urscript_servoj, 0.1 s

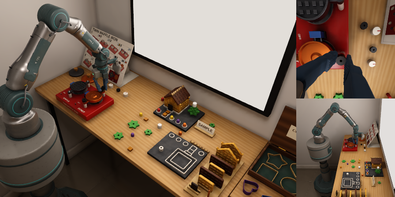R joints -8 39 106 1 35 110, 559 79 101, 0 1 -100, 98 -21 -1, 24. Torso joints 271. Base. Camera -185 -1105 1139, 53 56 -63, 73 -68 0
servoj([-0.1437, 0.6819, 1.8546, 0.0143, 0.6057, 1.9162])
rq_move(188)
set_torso([0.271])
set_base([0.000, 0.000, 0.0000])

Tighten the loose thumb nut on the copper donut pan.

servoj([-0.1350, 0.6813, 1.8571, 0.0030, 0.6159, 2.4754])
rq_move(224)
set_base([0.000, 0.000, -0.0007])
